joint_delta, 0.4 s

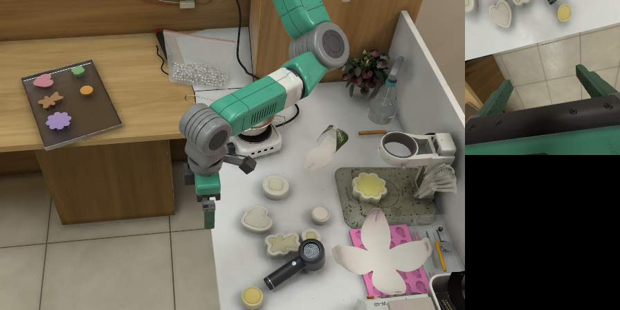R joints 51 48 87 97 -49 -97 -145, -130 -452 290, 0 0 -100, 0 -100 0, 110. Torso joints 409. Base. Camera -185 -1140 1248, 10 64 -76, 99 -13 2

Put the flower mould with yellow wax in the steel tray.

R465459466501558524586500
